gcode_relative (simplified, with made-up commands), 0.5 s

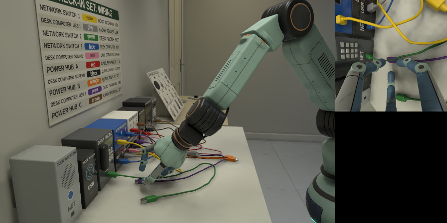R 548 210 34, 65 -17 -74, -66 36 -66, 30, tips 0 -23 146, 19 12 146, -20 11 147. Base. Camera 354 903 381, 18 -96 -22, -98 -19 -1

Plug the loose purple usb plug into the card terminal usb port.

G91 G1 X0.7 Y-0.5 Z-6.3 A0.5 B0.1 C-0.3 S29.6
M100 (index) 1.1 -0.1 0.0
